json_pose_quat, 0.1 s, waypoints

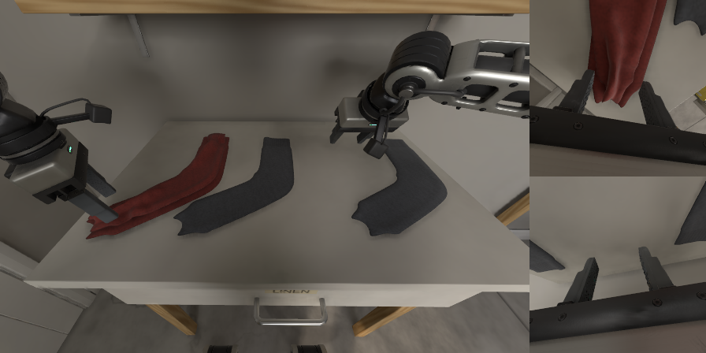R 521 -197 879, 57 -1 -82, 1 100 0, 55. L 350 284 847, 9 -14 -99, -83 -55 0, 61. Base. Head 0 41. Camera 124 0 1105, 75 0 -66, 0 -100 0
{"right": {"position": [0.521, -0.197, 0.879], "rotation": [0.300, 0.002, 0.954, -0.003], "gripper": 0.055}, "left": {"position": [0.350, 0.284, 0.847], "rotation": [0.041, 0.878, -0.471, 0.075], "gripper": 0.061}, "base": [0.000, 0.000, 0.000], "head": [-0.001, 0.720]}

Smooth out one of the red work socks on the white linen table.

{"right": {"position": [0.522, -0.196, 0.878], "rotation": [0.303, 0.000, 0.953, -0.002]}, "left": {"position": [0.351, 0.284, 0.846], "rotation": [0.041, 0.877, -0.473, 0.078]}, "base": [0.000, 0.000, -0.001], "head": [-0.001, 0.728]}
